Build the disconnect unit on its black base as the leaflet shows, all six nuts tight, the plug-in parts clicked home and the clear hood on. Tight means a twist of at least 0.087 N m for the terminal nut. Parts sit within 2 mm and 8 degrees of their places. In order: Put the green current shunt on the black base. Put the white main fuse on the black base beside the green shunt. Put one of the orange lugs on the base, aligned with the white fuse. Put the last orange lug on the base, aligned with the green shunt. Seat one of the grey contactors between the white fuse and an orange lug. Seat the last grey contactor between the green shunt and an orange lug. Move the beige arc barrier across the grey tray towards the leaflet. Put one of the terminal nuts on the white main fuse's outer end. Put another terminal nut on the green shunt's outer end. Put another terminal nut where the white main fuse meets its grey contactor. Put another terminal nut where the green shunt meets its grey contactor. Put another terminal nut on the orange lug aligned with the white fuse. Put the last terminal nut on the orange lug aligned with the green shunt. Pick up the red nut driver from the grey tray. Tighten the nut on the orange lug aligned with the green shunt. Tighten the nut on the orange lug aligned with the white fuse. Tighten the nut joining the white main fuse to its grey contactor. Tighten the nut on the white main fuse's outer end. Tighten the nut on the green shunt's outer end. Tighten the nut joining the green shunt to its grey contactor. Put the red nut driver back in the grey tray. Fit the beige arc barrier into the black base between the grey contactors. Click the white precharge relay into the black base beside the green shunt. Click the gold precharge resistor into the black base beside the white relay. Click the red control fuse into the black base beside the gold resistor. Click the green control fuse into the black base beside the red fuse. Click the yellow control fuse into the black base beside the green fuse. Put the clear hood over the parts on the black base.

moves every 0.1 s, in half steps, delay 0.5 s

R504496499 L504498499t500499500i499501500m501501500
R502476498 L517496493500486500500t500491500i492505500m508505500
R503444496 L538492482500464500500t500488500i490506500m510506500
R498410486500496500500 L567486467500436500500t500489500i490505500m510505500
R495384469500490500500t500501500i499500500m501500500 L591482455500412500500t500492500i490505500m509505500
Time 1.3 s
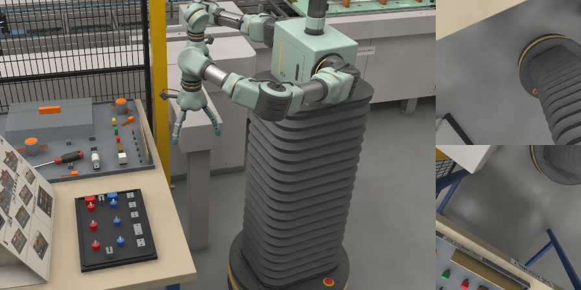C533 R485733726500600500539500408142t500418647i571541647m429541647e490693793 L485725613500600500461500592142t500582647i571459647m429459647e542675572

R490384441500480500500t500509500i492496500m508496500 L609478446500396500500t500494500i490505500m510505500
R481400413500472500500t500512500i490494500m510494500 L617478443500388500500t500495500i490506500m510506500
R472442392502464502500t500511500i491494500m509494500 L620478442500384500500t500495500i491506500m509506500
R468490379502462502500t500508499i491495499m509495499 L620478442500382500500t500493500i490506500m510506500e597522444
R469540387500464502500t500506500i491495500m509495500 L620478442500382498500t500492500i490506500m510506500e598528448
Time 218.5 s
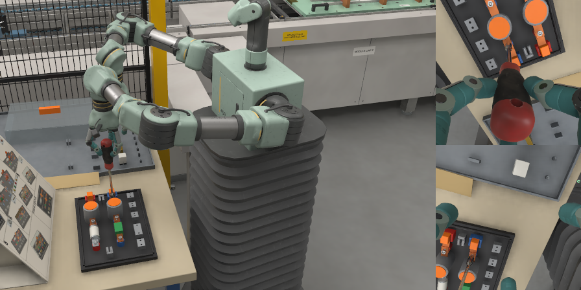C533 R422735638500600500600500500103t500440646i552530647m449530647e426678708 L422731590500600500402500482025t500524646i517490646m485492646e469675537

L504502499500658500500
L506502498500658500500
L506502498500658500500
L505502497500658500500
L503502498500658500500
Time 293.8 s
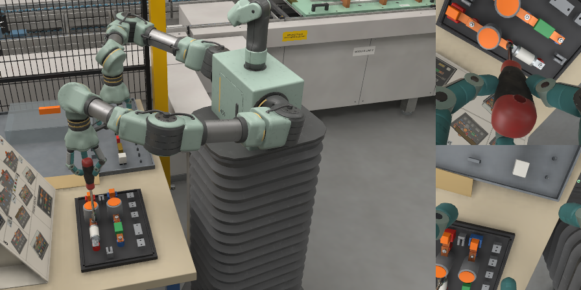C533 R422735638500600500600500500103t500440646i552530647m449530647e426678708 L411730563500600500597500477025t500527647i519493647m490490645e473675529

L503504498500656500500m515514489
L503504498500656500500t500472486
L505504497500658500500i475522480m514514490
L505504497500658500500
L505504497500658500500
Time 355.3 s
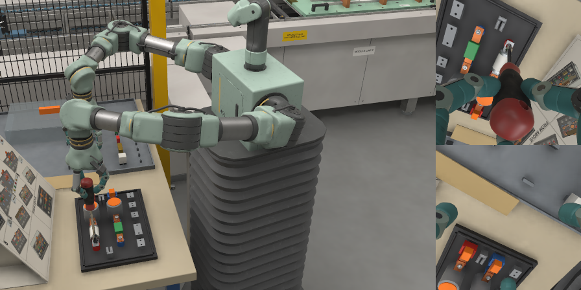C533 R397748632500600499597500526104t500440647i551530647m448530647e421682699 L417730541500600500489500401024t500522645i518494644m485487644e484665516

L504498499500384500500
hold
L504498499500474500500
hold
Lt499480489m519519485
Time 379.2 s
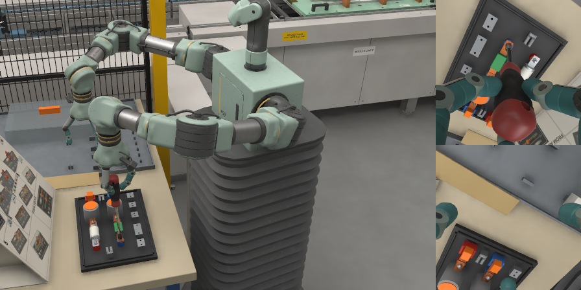C533 R397748632500600499597500526104t500440647i551530647m448530647e421682698 L434731546500600500456500410024t500523644i518495644m485489644e493663507

L504502499500658500500t499479489
L503502498500658500500t499478489
L503502498500658500500t499478489
L504502499500658500500t499478489
L504502499500658500500t499479489
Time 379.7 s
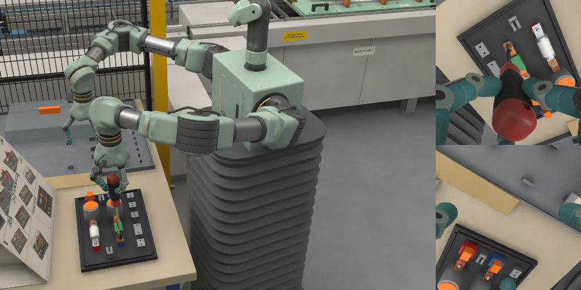C533 R397748632500600499597500526104t500440647i551530647m448530647e421682698 L434731546500600500400500494024t500523644i518495644m485489644e493661508

L504502499500658500500t499479489
L504502499500656500500t499478489
L503502498500656500500t499478489
L503502498500656500500t499478489
L502502499500658500500t499479489
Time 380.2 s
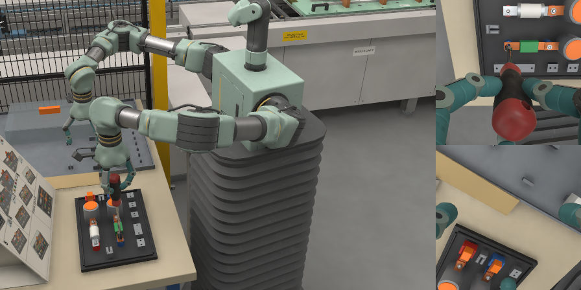C533 R397748632500600499597500526104t500440647i551530647m448530647e421682698 L434731546500600500446500584024t500523644i518495644m485489644e493660508

L503502501500658500500t499479489
L503502501500648500500t499479489
L504496499500598500500t499478489
L504492499500532500500t499478489
L504492499500452500500t499478489
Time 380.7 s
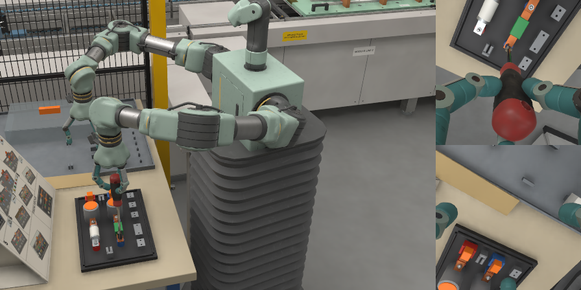C533 R397748632500600499597500526104t500440647i551530647m448530647e421682698 L434731546500600500546500589024t500523644i518495644m485489644e494659509

L504492499500394500500t499478489e496496505
L504494499500356500500t499478489
L504496499500342500500t499478489
L503496501500336500500t499478489
L502496499500336500500t499478489
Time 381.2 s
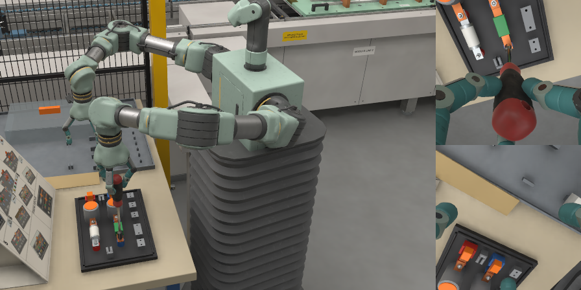C533 R397748632500600499597500526104t500440647i551530647m448530647e421682698 L434731546500600500586500552024t500523644i518495644m485489644e494658509

L502496499500336500500t499478489
L503498498500336500500t499478489
L504498499500336500500t499478489
L504498499500334500500t499478489
L503496501500334500500t499478489
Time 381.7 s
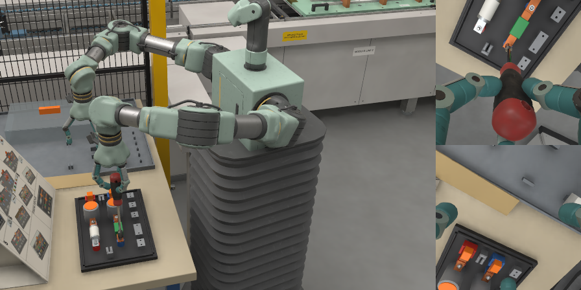C533 R397748632500600499597500526104t500440647i551530647m448530647e421682699 L434730546500600500501500600024t500523644i518495644m485489644e494658509

L503496501500334500500t499478489
L503496501498336501500t499478489m517522486
L504498499500336500500t499478489
L504498499500336500500t499478488
L504498499500334500500t499478488e496508501
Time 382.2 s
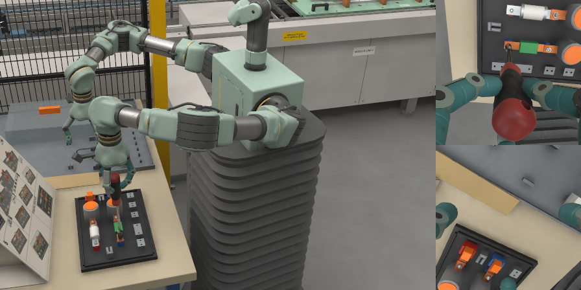C533 R397748632500600499597500526104t500440647i551530647m448530647e421682699 L434730546500600500411500545024t500523644i518495644m485489644e493659508

L504496499500334500500t499478488
L503496501500334500500t499478488
L503496501500336500500t499478489m517522485
L503498501500336500500t499479489
L503498498500336500500t499479489
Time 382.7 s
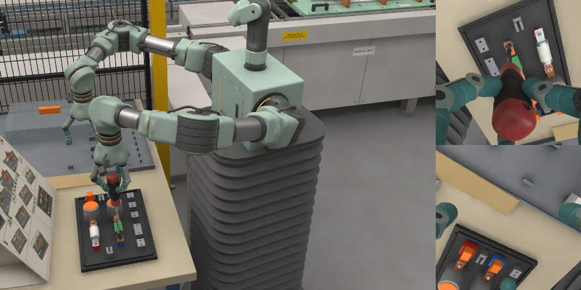C533 R397748632500600499597500526104t500440647i551530647m448530647e421682699 L434730546500600500420500440024t500523644i518495644m485489644e493661508

L503498498500334500500t499478489
L503498498500334500500t499478489
L504498499500342500500t499478489
L503496501500384500500t499479489
Lt499479489
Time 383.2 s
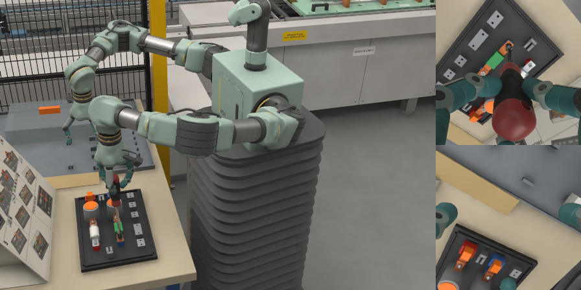C533 R397748632500600499597500526104t500440647i551530647m448530647e421682699 L434730546500600500519500402024t500523644i518495644m485489644e493663507

L503496501500474500500t499478489
Lt499478488
Lt499478489
Lt499479489
Lt499479489
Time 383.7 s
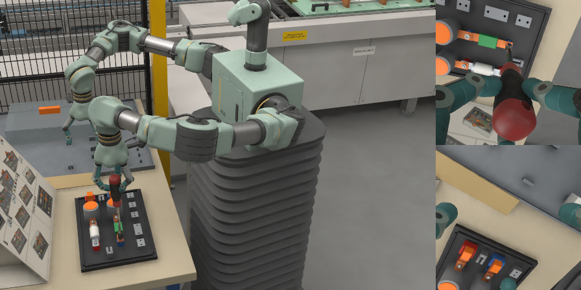C533 R397748632500600499597500526104t500440647i551530647m448530647e421682699 L434730546500600500590500457024t500523644i518495644m485489644e493665506

L502500499t499478489
L500502500t499478489
L500506500t499478489
L503508501500524500500t499479489
L503504501500568500500t499479489
L504504499500614500500t499479489
L504502499500642500500t499479489
L503504498500654500500t499479489
